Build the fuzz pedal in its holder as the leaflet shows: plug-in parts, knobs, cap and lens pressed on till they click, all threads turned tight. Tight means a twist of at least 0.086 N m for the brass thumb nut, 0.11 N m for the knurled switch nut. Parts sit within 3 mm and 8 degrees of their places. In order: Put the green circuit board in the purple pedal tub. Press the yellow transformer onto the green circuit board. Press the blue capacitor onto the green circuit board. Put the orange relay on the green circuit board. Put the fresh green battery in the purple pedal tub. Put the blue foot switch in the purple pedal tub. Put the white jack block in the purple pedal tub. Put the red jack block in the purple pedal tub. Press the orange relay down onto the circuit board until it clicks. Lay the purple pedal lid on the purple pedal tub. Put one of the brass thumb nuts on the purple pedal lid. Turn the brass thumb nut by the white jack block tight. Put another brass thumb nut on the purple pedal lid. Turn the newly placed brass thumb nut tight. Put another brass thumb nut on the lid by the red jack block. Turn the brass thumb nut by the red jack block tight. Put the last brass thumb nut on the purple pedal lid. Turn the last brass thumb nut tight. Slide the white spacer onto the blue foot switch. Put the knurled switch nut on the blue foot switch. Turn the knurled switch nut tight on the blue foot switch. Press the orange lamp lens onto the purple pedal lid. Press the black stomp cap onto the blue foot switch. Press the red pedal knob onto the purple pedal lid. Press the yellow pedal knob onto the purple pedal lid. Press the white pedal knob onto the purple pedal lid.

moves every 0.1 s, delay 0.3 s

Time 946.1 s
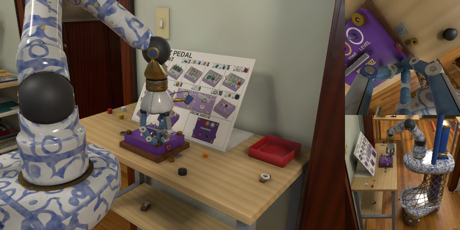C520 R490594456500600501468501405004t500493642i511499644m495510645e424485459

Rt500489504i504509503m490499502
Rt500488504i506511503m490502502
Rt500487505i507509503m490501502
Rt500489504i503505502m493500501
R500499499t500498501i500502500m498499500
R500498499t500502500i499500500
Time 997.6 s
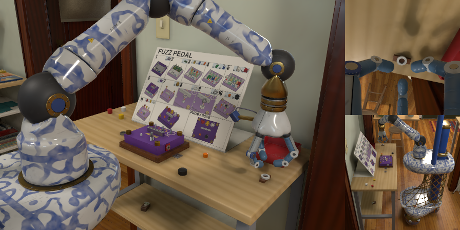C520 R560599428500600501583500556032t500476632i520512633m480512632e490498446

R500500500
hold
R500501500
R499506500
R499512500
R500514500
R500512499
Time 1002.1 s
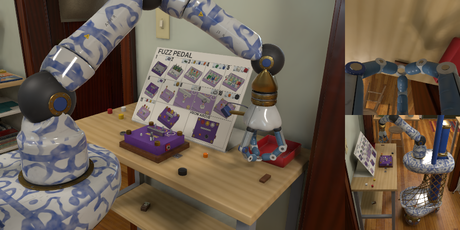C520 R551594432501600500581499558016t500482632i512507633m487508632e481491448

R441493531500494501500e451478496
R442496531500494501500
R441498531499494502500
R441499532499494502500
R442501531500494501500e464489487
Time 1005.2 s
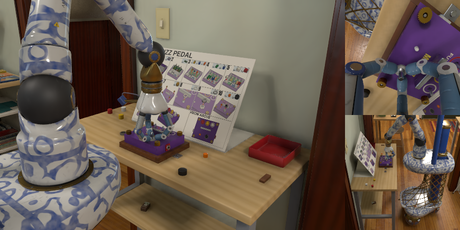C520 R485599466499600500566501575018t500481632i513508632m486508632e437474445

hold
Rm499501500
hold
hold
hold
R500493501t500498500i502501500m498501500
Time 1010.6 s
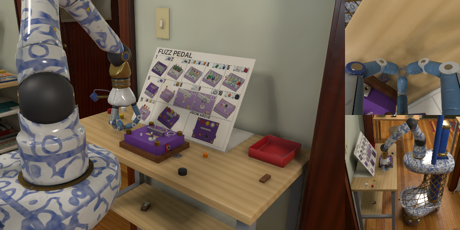C520 R458604501499600500544500590018t500483632i515508632m486508632e421483457

R501492498
R503484495
R510477487500503500500e500488482
R517474478499505500500
R525476466499507499500i498499499m502498498
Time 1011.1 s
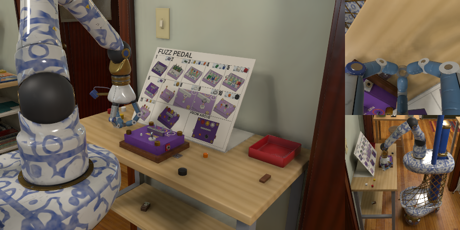C520 R458600500500600500544500590018t500483632i515508632m486508632e421481454

R532481458499509499500i497499499m503498498
R535489454498510500500t500502499i497498499
R535496454498510500500e515491486
R530501459498509499500e512495492
R524505466498507499500e510498498
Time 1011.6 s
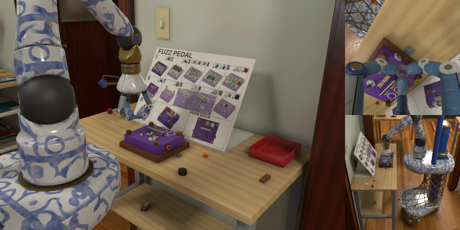C520 R471589484500600500555500584018t500483632i515508632m486508632e426473442

R518508477499505499500i496498498e508501504
R511509486499503499500
R505506493i497499499
Rt500501499i498499499m502499499
hold
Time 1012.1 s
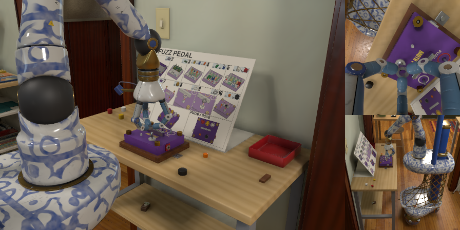C520 R485591466501600498565501576017t500483632i514508632m486508632e434471439

hold
R501502501500500502500
R501503501501500504500
R501506501501500503500
R500508500
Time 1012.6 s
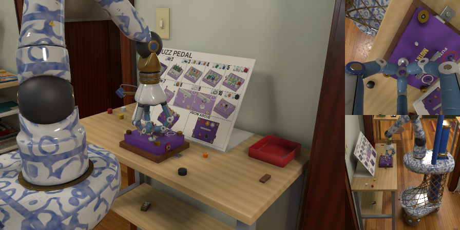C520 R485592466501600498566501575018t500483632i515508633m486508632e434471440

R500508499
R500507499
R500506500
R500504500
R500502500
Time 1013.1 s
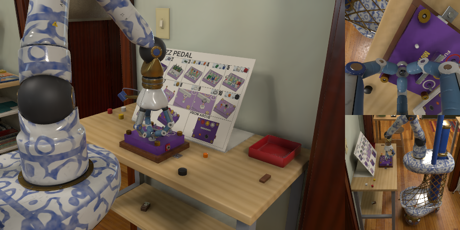C520 R485596466497600499566503575018t500483632i515508632m486508632e437473444

hold
hold
Rt500501500i499499499m501500500
Rt500500501i499500500m501500500
Rt500499500i501501500m499500500
Rt500498500i502501500m498501500
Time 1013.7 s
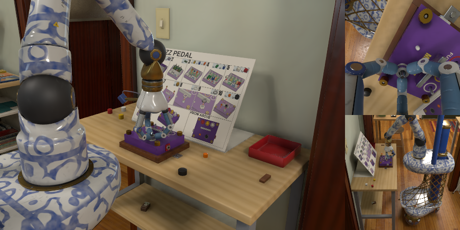C520 R485597466497600499566503575019t500482632i515508632m485508632e437474445

Rt500497500i502501500m498501500
Rt500497500i503502500m497502500
hold
Rm498502500
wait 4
R500494500t500497500i502502500m498501500
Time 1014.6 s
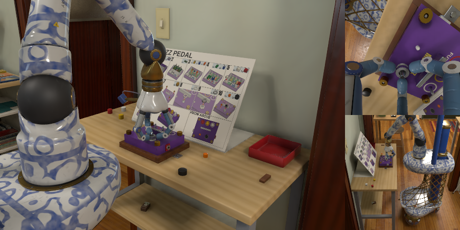C520 R485598466497600499566503575027t500479632i519510632m481511632e437474445

R500488500
R500488500
R500491500
R500495500
hold
hold
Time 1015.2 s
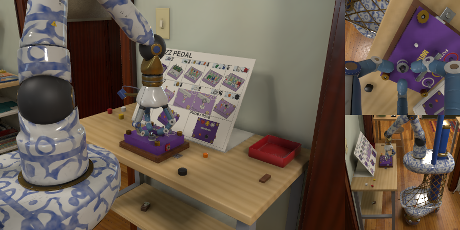C520 R485593466497600499566502575032t500476632i521512632m479512632e436472441

hold
Rt500498503i502501503m498502503
Rt500487511i513507511m487508511
Rt500465516i531517516m469518516
Rt500452511i540523511m460523511
Ri535521503m465520503
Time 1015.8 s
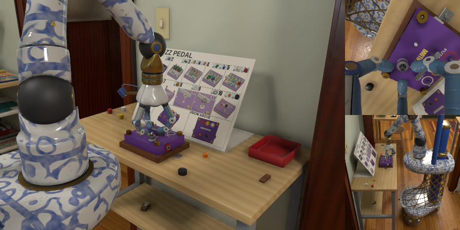C520 R485593466497600499566503575041t500471637i525514637m476514637e436472440

Rt500477498i522514498m478512498
Ri515513496m490506498
Ri506505498
Rt500498499i501501499
R500499500500497501500t500508500i494497500m505497500
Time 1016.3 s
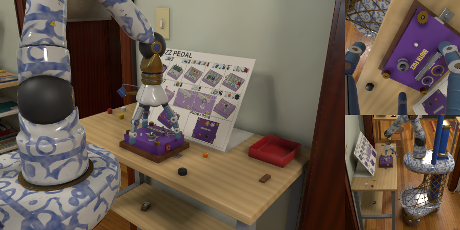C520 R485593466497600499565503576142t500420647i570540647m430540647e436472440

R500498500500491501500t500512500i489494500m510494500
R501497500500486500500t500511500i490494500m509494500
R500497500501484500500t500508499i491495499m509495499
R500498500501483500500t500505499i491495499m509495499
R500499500501482500500t500504500i490494500m509495500
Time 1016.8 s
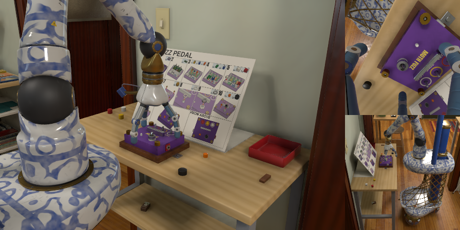C520 R485592466497600498556503583126t500430647i562536647m438536647e437471439

R500499500500482500500t500505500i489494500m510494500
R500499500500483500500t500507500i489494500m511494500
R500499500501483500500t500508500i490494500m510494500e501499497
R500499500501482500500t500508500i490494500m510494500
R500499500501482500500t500508500i490494500m510494500
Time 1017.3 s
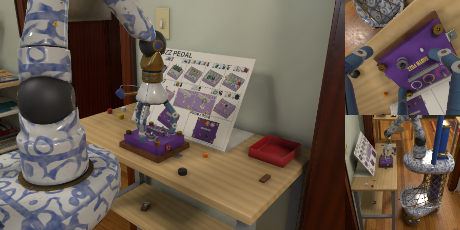C520 R485591466497600499526502597097t500439647i546527647m453527647e439470436

R500499500500483500500t500508500i490494500m510494500
R500499500500483500500t500509500i490494500m511494500
R499499500501482500500t500511500i490494500m512496500
R499500500501482500500t500512500i490494500m514497499
R498500500500482500500t500512500i490494500m516498499
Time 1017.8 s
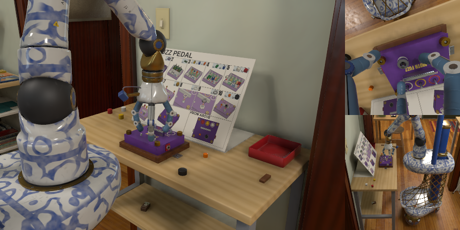C520 R486591466498600499493501600069t500452647i532518647m461517647e440469434

R497499501500482500500t500512500i495497500m518499499
R497499501501482500500t500512500i496498500m518501499
R497500501501482501500t500511500m515506499
R499500501500482500500t500506500m508502499
R500499500500482500500t500502499i497498499m506498498
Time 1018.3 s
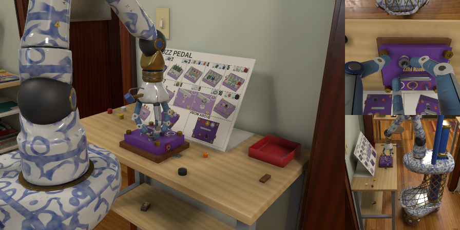C520 R486591466499600500461500592038t500471647i520512647m473509648e442469432

R500499500500482500500t500501500i500500499m502499500
R500500499500482500500i501500500
R500500500501483500500
R500500500501483500500
R500499500500482500500
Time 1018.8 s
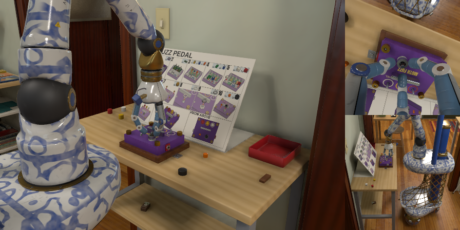C520 R485590466499600499432500573028t500478647i518511646m481511647e443468431

R500499500500482500500
R500500500500483500500
R500500500500483500500
R500500500501482500500
R500500500501482500500
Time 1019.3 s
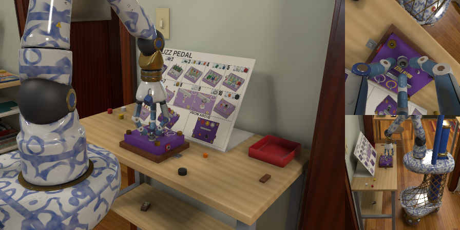C520 R485590466499600500412499547028t500478647i519511646m481511647e444468429

R500500499500483500500e498500501
R500499500500483500500
R500500500500483500500
R500500500500482500500
R500500500500482499500
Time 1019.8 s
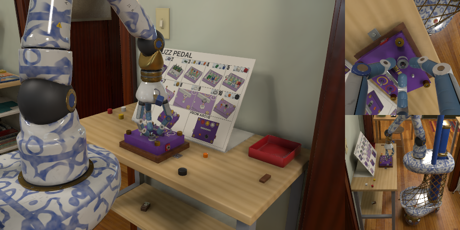C520 R485590466499600500401499516028t500478647i519511646m481511647e444468429

R500500500501483499500
R500500500501483500500
R500500500500482500500
R500500500500482500500
R500500500500483500500
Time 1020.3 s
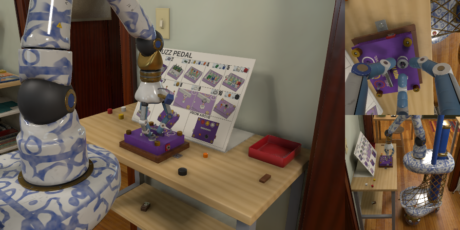C520 R485591466499600500402500482028t500478647i519511646m481511647e445468428

R500500500500483500500
R500500500500487500500
R500500500500494500500
hold
hold
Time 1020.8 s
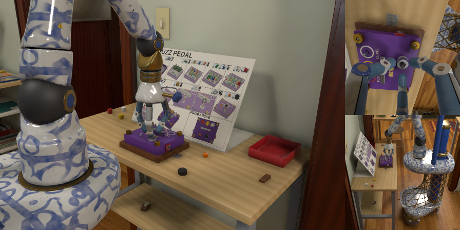C520 R485591466499600500412500453028t500478647i519511646m481511647e446468427

R500504500
R500509500
R500510500
R500507499
R500504499
